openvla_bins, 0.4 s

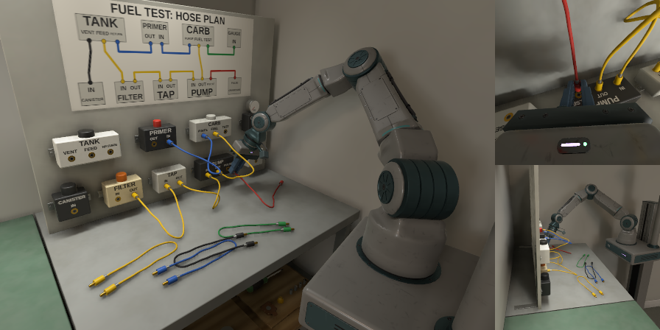R -51 19 1102, -48 76 45, -72 -5 -70, 12. Camera 509, 4 -93 -37

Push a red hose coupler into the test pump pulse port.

123 126 134 128 128 128 0
